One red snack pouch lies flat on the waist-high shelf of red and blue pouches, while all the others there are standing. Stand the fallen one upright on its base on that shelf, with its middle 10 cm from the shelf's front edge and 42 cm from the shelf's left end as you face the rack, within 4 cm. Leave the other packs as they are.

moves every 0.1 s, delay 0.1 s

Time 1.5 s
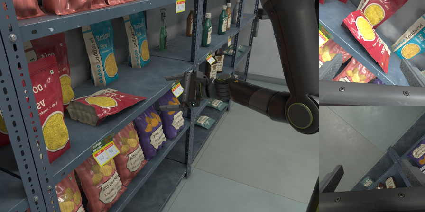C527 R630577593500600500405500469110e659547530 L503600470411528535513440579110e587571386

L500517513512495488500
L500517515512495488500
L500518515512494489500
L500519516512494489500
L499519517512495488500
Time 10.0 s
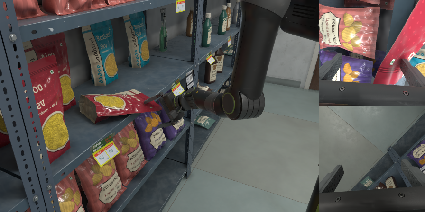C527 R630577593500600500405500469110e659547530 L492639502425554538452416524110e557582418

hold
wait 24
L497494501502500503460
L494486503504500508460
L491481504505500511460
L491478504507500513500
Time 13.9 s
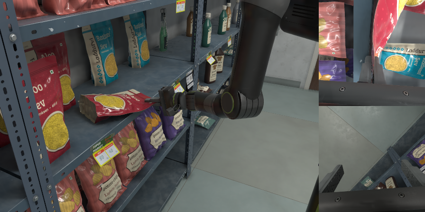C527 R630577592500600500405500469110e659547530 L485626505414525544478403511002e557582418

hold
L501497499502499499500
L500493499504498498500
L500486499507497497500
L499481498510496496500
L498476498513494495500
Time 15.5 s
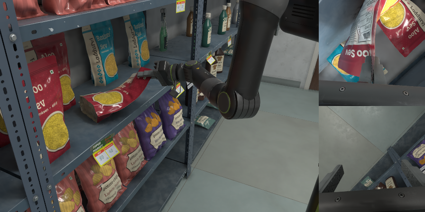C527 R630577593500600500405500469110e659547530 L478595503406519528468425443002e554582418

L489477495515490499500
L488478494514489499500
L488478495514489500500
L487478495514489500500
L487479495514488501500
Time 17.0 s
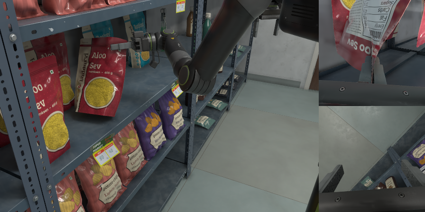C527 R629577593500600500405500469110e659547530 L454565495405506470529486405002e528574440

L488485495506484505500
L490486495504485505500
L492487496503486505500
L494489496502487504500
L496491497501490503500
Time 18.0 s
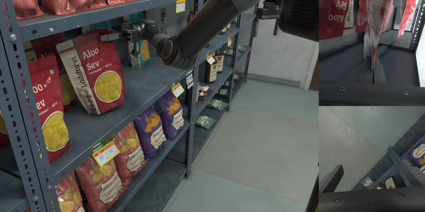C527 R629577593500600500405500469110e659547530 L446557493423501436564499423002e516560459

hold
hold
hold
hold
L502497499
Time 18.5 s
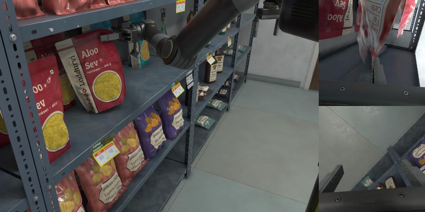C527 R629577593500600500405500469110e659547530 L446557493424500435565499424002e516560460

L503496499
hold
hold
hold
hold
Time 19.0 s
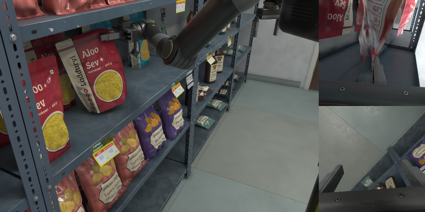C527 R629577593500600500405500469110e659547530 L446557493424500435565499424002e516560460

hold
hold
hold
hold
hold
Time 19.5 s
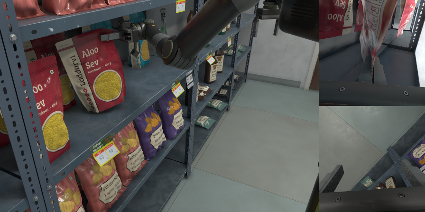C527 R629577593500600500405500469110e659547530 L446557493424500435565499424002e516560460

hold
hold
hold
hold
hold
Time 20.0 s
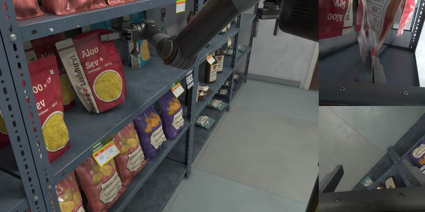C527 R629577593500600500405500469110e659547530 L446557493424500435565499424002e516560460

hold
hold
hold
hold
hold
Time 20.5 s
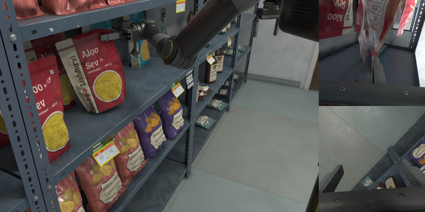C527 R629577593500600500405500469110e659547530 L446557493424500435565499424002e516560460

hold
hold
hold
hold
hold
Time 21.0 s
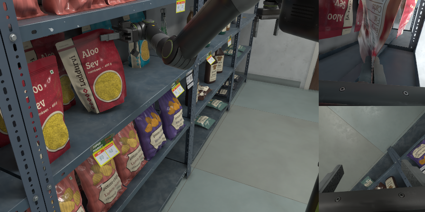C527 R629577593500600500405500469110e659547530 L446557493424500435565499424002e516560460

hold
hold
hold
hold
hold
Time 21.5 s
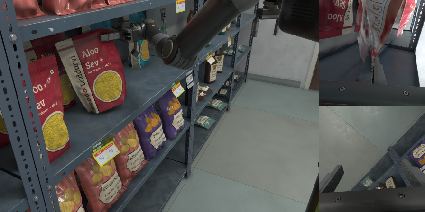C527 R629577593500600500405500469110e659547530 L446557493424500435565499424002e516560460

hold
hold
hold
hold
hold
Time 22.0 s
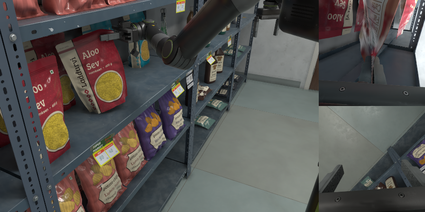C527 R629577593500600500405500469110e659547530 L446557493424500435565499424002e516560460

hold
hold
hold
hold
hold
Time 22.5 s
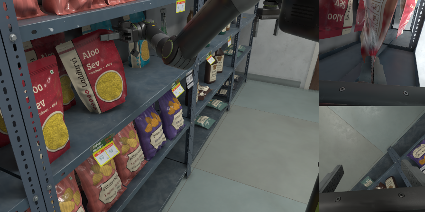C527 R629577593500600500405500469110e659547530 L446557493424500435565499424002e516560460

hold
hold
hold
hold
hold
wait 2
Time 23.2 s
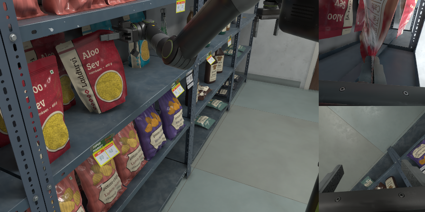C527 R629577593500600500405500469110e659547530 L446557493424500435565499424002e516560460

hold
hold
hold
hold
hold
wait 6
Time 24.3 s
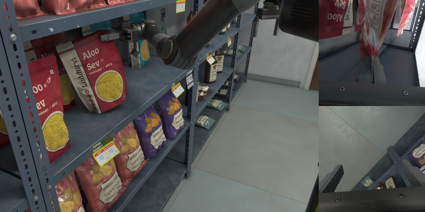C527 R629577593500600500405500469110e659547530 L446557493424500435565499424002e516560460

hold
hold
hold
hold
hold
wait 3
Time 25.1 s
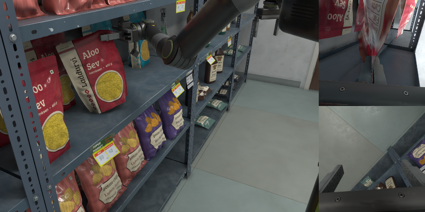C527 R629577593500600500405500469110e659547530 L446557493424500435565499424002e516560460

hold
hold
hold
hold
hold
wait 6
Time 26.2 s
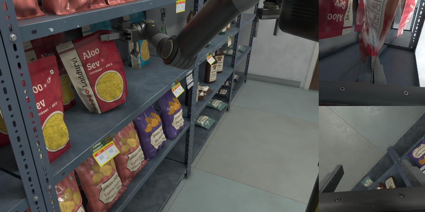C527 R629577593500600500405500469110e659547530 L446557493424500435565499424002e516560460

hold
hold
hold
hold
hold
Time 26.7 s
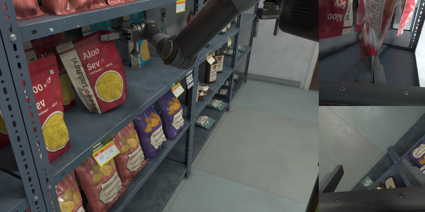C527 R629577593500600500405500469110e659547530 L446557493424500435565499424002e516560460

hold
hold
hold
hold
hold
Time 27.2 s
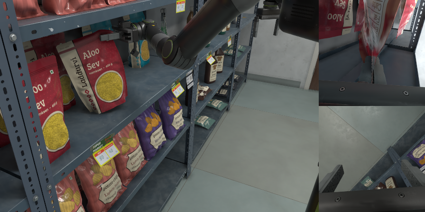C527 R629577593500600500405500469110e659547530 L446557493424500435565499424002e516560460

hold
hold
hold
hold
hold
hold
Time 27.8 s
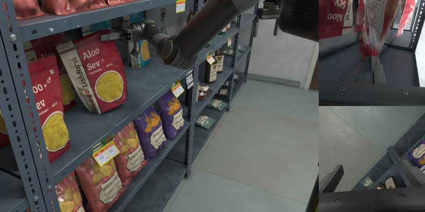C527 R629577593500600500405500469110e659547530 L446557493424500435565499424002e516560460

hold
hold
hold
hold
hold
hold
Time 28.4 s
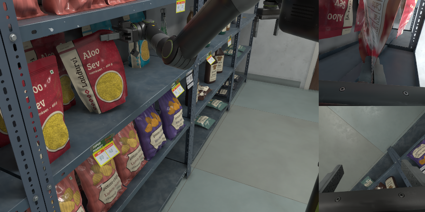C527 R629577593500600500405500469110e659547530 L446557493424500435565499424002e516560460

hold
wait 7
L502496498
L501493498
L501490497
L500488495500500501500
